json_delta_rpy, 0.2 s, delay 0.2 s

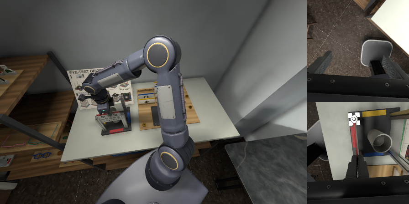R 452 -106 1049, 0 0 -100, 85 -52 0, 2. L 423 332 1173, 0 0 -100, 0 -100 0, 110. Base. Head -42 52. Camera 28 -50 1601, 46 -41 -79, -67 -74 0

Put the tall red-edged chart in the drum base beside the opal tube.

{"right": {"position": {"x": -0.3, "y": 0.5, "z": -33.1}, "grip": 0.00}}
